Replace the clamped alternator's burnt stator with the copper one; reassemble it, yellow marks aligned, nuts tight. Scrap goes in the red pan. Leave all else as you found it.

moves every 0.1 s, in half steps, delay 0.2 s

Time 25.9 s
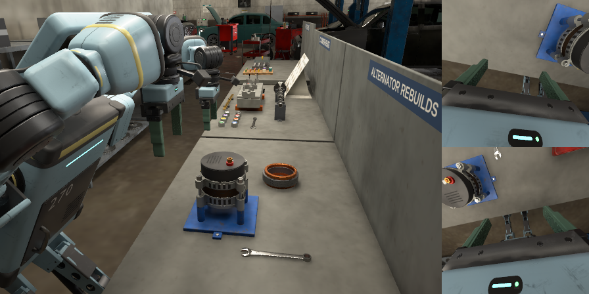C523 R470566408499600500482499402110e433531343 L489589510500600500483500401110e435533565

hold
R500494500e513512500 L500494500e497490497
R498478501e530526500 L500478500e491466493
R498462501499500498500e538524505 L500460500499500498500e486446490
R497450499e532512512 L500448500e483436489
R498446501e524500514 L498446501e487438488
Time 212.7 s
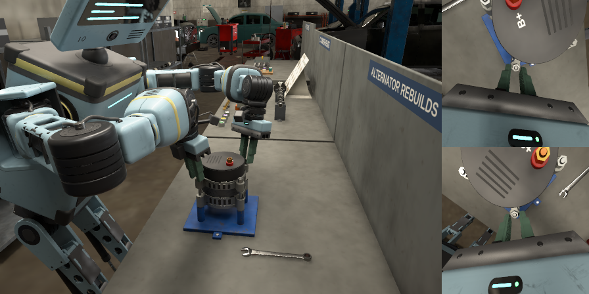C523 R481605443512598517580501441019e446553362 L514605468488598484420500559019e490556549

R504502498500412500500 L496502502498412501500e500488522
R502498499499450498500 L498500501498450501500
R500500500500496500481 L500498500500496500481
R498498501500546500500e494488496 L504498498500548500500
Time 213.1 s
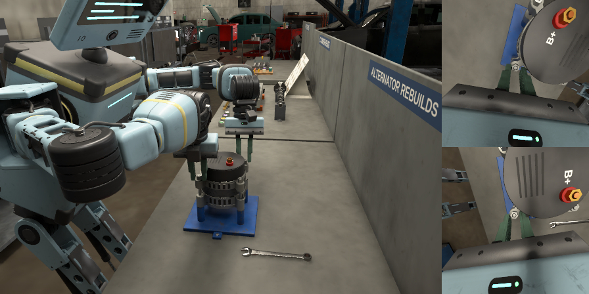C523 R482606443499598521600500502019e447555363 L513605468501598479400500497019e490554554

R496502500500582500500 L504500498501584502500
R496500502500598500500 L503500496501596502500
R496500502500598500500 L503500496500598500500
R496502502500598500500e510484511 L502500495500600500500e500502458
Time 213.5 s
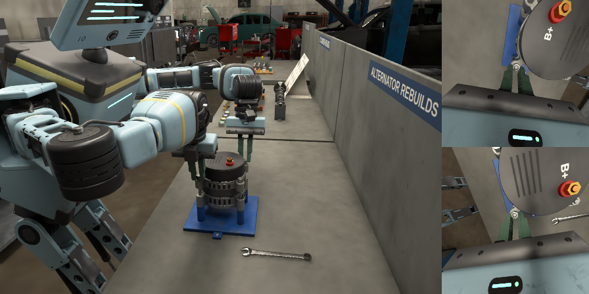C523 R481605443509598519589500455012e446553362 L514605468490598482410499544012e490556550

R497502504500598500500 L500500496500598500500
R497502504500600500500 L500500496500598500500
R497502504500600500500 L499500494501600502500e492496446
R498502505500600500500 L497500495501602502500
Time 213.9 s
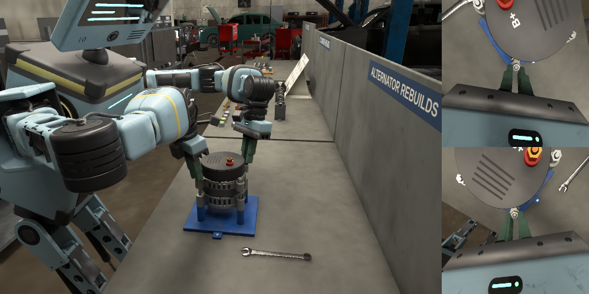C523 R480605444518598509545500411012e450550365 L515605467482598491455500589012e490557540

R500502504500604500500e532486538 L497500495500604500500
R500502504502588499500 L496500495500586500500
R499500503502546499500 L496500497500546500500
R500500500500492500510 L496500502501492502510
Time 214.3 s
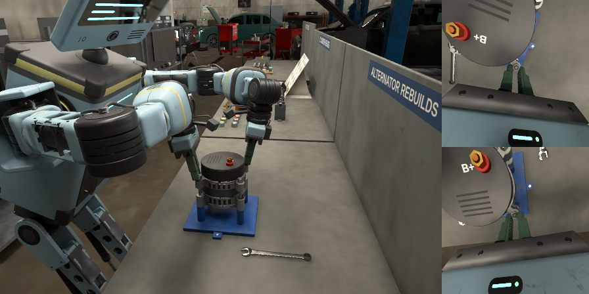C523 R480605445520598494472499404012e456547373 L515605466480598506528500596012e488556530

R499500498500438500507 L497500504500438500507e506500526
R498500496500406500500 L498500505500406500500
R500500496500400500500 L496500506500398500500
R500500496501400502500e470510466 L496500506500398500500e508502554
